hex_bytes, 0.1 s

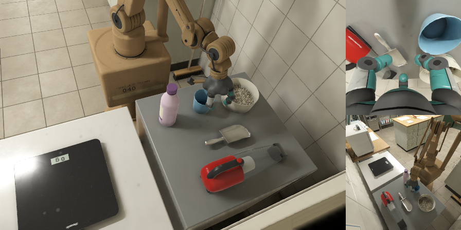R 241 707 544, 17 96 -22, 59 8 81, 51, tips 0 -36 119, 31 18 119, -31 18 119. Camera 858, 8 83 55, 100 -10 0

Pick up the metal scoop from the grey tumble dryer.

7DB7B380F7D18377079D0800800800800800800800800800
